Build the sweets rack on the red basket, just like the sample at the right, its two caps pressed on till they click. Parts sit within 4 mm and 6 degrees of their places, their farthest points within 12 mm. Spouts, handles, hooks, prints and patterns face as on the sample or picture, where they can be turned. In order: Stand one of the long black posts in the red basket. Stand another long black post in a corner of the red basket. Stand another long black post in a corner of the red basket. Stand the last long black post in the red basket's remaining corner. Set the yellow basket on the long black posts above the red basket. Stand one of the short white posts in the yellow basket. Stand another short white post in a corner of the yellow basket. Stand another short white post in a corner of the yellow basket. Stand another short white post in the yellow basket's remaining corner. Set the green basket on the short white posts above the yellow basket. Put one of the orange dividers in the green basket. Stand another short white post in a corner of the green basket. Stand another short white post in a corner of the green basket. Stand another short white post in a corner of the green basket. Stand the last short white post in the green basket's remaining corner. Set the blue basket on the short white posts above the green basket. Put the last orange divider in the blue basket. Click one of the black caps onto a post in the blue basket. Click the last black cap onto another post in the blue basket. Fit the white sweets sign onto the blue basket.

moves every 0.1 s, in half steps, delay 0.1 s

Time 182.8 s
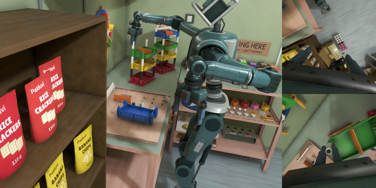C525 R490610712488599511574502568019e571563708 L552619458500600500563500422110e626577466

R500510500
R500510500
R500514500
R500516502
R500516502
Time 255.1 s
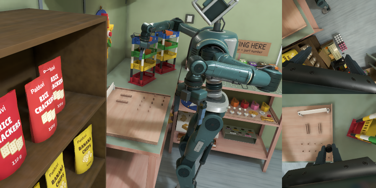C525 R505617662485599500504501600020e572565709 L552619458500600500563500422110e626576466

R508420578
R510420575e542474519
R510422575e539474515
R510422575
R508422578500498500500
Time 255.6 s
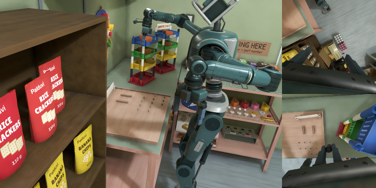C525 R508596682485599500504501600020e582559714 L552619458500600500563500422110e626576466

R508430578
R509452570
R508480555
R505506536
R501522516
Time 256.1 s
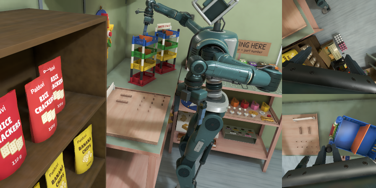C525 R510586698485599500503501600020e587558715 L552619458500600500563500422110e626576466

R500520502
hold
hold
R500500500
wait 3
R500502500500502502500
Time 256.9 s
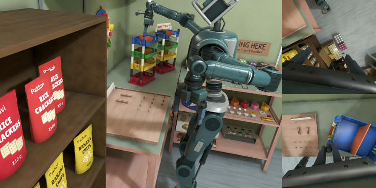C525 R510588699485599500503501600020e587559716 L552619458500600500563500422110e626576466

R500504500498502502500
R500508500
R498510500
R498512500
R500512500
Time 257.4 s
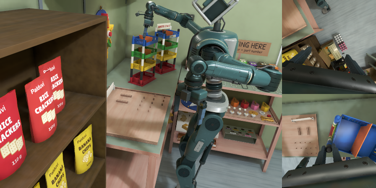C525 R510590699484599499504501600020e588560716 L552619458500600500563500422110e626576466

R502510500
R500510500
R500510500
R500512500
R500512500
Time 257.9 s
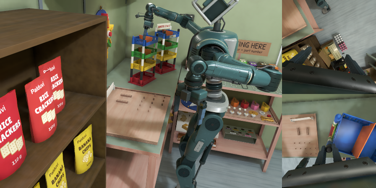C525 R510593699484599499504501600020e589561717 L552619458500600500563500422110e626576466

R500512500
R500512500
R500514502
R500518502
R500524502
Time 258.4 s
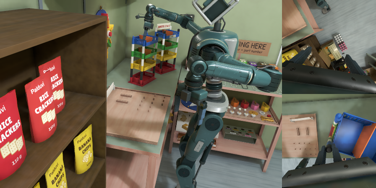C525 R510594698483599500503501600020e589561717 L552619458500600500563500422110e626576466

R500526502
hold
hold
R498514502
R498506502
